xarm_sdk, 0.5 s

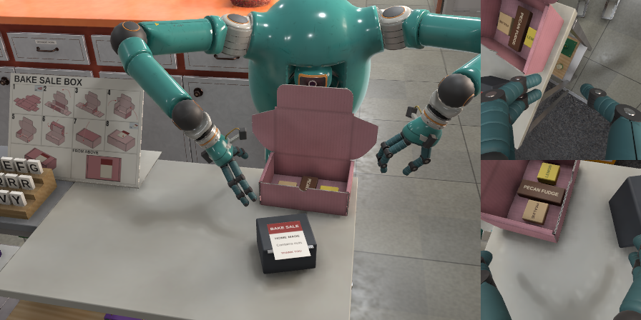R 482 -207 856, -3 57 -82, 100 5 -1, 126, tips 0 -95 132, 12 94 134, -12 94 134. L 510 150 895, -12 -40 -91, -16 91 -38, 52, tips 0 35 146, 12 -33 147, -12 -34 146. Base. Camera 1514 -191 1600, -83 -3 -55, 0 100 -5
right.set_servo_cartesian([481.8, -206.6, 856.5, -179.5, -35.1, 92.4])
right.set_gripper_position(850)
right.move_thumb(0.0, -95.5, 131.9)
right.move_index(11.5, 94.2, 133.8)
right.move_middle(-11.5, 94.2, 133.7)
left.set_servo_cartesian([510.3, 150.2, 894.9, -157.4, -10.2, -174.2])
left.set_gripper_position(350)
left.move_thumb(0.0, 35.2, 145.9)
left.move_index(11.5, -33.5, 146.5)
left.move_middle(-11.5, -34.1, 146.5)
base.move(0.0, 0.0, 0.0)

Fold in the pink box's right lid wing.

right.set_servo_cartesian([481.1, -205.4, 857.2, -179.6, -35.0, 92.4])
right.move_thumb(0.0, -95.4, 131.9)
right.move_index(11.5, 94.5, 133.6)
right.move_middle(-11.5, 94.5, 133.5)
left.set_servo_cartesian([509.5, 151.8, 895.4, -157.3, -10.1, -174.3])
left.set_gripper_position(351)
left.move_index(11.5, -33.8, 146.6)
left.move_middle(-11.5, -34.0, 146.2)
base.move(-8.8, 66.4, -10.6)
